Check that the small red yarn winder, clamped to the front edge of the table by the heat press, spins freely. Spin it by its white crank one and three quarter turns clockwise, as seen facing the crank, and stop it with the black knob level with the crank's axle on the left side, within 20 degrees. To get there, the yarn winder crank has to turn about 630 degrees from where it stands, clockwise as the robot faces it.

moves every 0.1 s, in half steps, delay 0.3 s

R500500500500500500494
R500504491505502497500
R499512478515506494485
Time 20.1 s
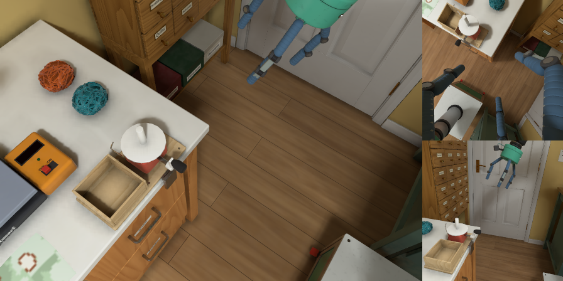C561 R528624363461592504444473579128e608462290

R498520462527512495500
R496528454534514495474
R491532450537514501500
R486534449535512506500
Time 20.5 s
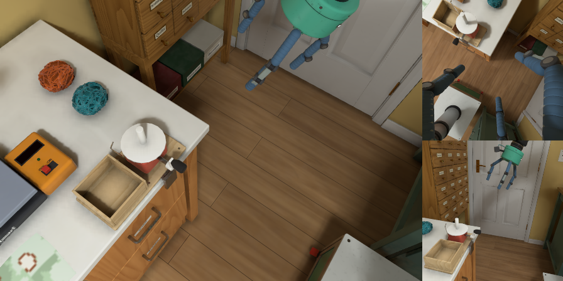C561 R528626359464592515447467578121e607461285

R488536448535510511489
R482538446536508517500
R477542444535504522488e478558464
R472544444532500526500
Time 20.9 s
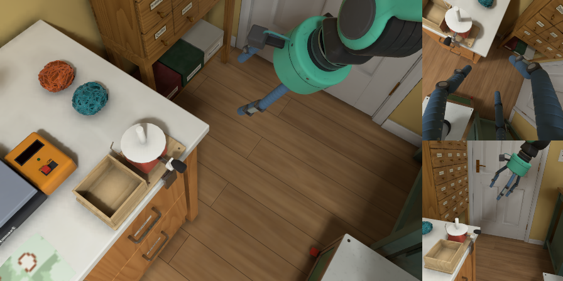C561 R526633350465586537454449573099e604461277

R465548448529496528488
R465548448528492530500
R463550452526490531488
R459552454524488532500
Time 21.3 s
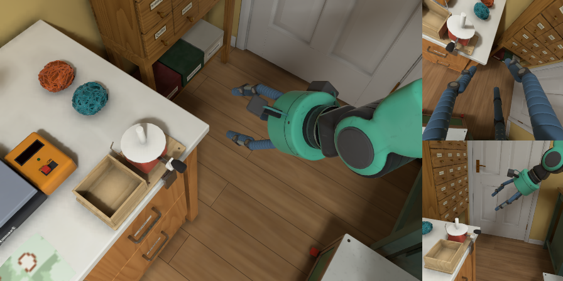C561 R521642339455568557465427559076e599472270

R458550457522486533492
R457550462522484533500
R459548465522482533500
R460546467522484533500
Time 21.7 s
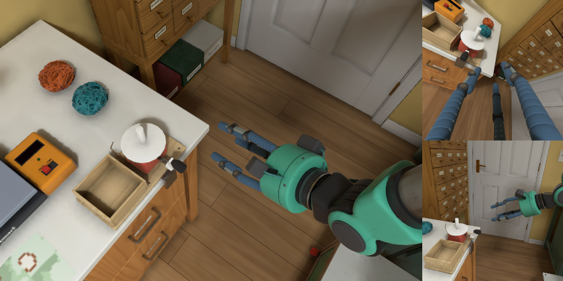C561 R513652330438546564479412543054e586490270

R462544471520484533500
R466540475518486529500
R473532483515488524500
R479522486512492518500
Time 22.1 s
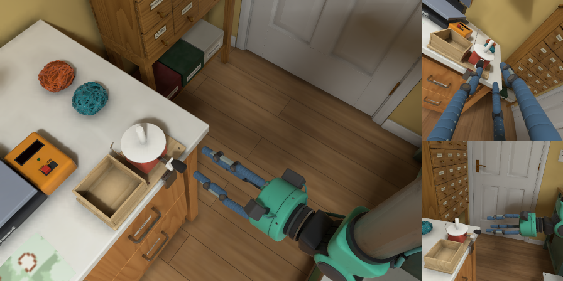C561 R504661323424520562496404527050e571516272

R488514491509494513500
hold
R500502500
hold
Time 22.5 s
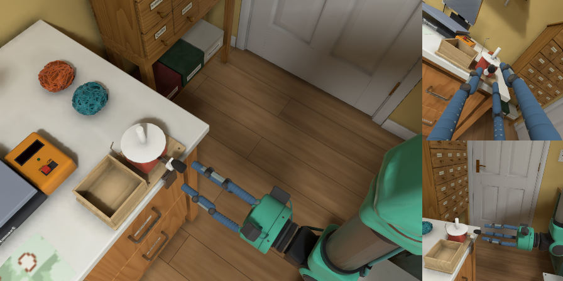C561 R499667319418502558510402517050e564537274

hold
R487500509500500500492
R472498520500500500482
R463498524
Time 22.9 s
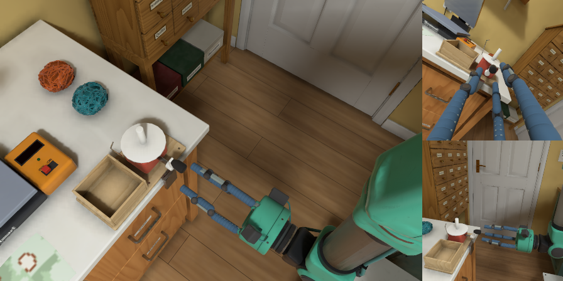C561 R498668319418500557511402516050e563540275

R468498522500500500475
R475498518
R483498514
R492500507
